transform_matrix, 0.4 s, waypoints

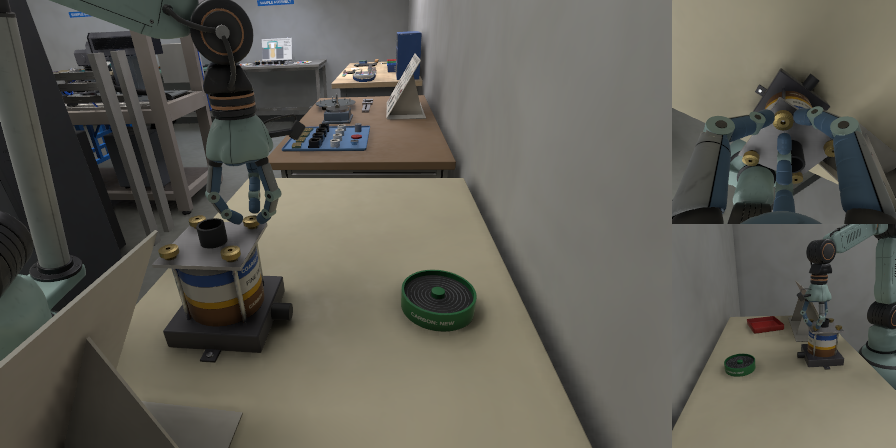R 344 95 177, -1 0 -100, -2 -100 0, 27, tips 0 -21 145, 19 11 146, -18 11 146. Base. Camera 500 -430 431, -4 88 -47, 100 2 -5
matrix: 1.000 -0.018 -0.009 0.344 -0.018 -1.000 0.000 0.095 -0.009 0.000 -1.000 0.177; gripper: 0.027; thumb: 0.000 -0.021 0.145; index: 0.019 0.011 0.146; middle: -0.018 0.011 0.146
base: 0.000 0.000 0.000

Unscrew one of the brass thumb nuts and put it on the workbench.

matrix: 0.575 -0.818 -0.005 0.343 -0.818 -0.575 0.001 0.095 -0.004 0.003 -1.000 0.171; gripper: 0.028; thumb: 0.000 -0.021 0.147; index: 0.018 0.010 0.147; middle: -0.018 0.010 0.146
